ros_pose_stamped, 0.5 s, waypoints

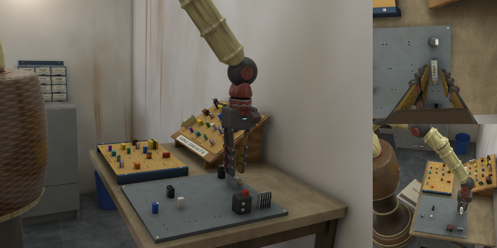R 612 -387 62, 0 0 -100, 95 -31 0, 27. Camera -152 -984 412, 67 71 -23, 73 -68 4
pose: {position: {x: 0.6123, y: -0.3874, z: 0.0621}, orientation: {x: 0.809, y: 0.587, z: 0.001, w: 0.001}}
gripper: {position: 0.0270}

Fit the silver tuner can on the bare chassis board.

pose: {position: {x: 0.6118, y: -0.3859, z: 0.0460}, orientation: {x: 0.809, y: 0.587, z: 0.001, w: 0.001}}
